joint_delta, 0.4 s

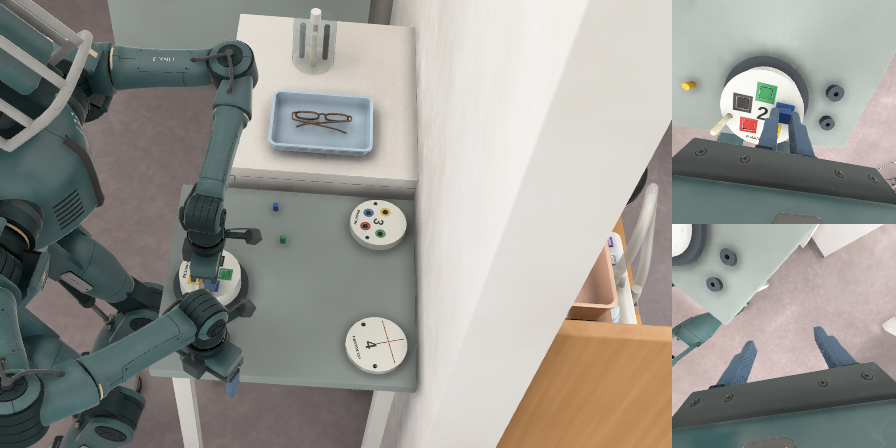R joints 123 58 -124 114 -77 79 -15, 413 -270 969, 1 0 -100, 90 -43 1, 80. L joints 97 9 -104 104 -86 76 95, 362 -33 898, 1 1 -100, 3 -100 -1, 15. Torso joints 367. Base. Camera 616 -941 2347, -2 60 -80, 99 12 7

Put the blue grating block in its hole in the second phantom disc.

L489498490497488491502495 B500500500
